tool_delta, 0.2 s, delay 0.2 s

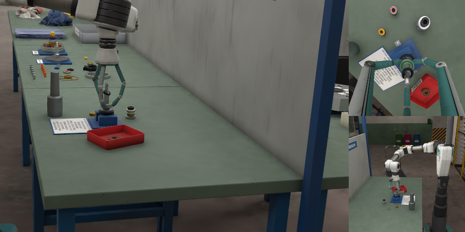R -215 529 2014, 0 100 0, 72 0 -69, 34, tips 0 -23 197, 20 13 198, -21 13 198. Base. Camera 610, 1 27 96, 100 -5 0

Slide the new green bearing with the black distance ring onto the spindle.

R499501511500500500503t500536485i452471473m549471474 B500500500
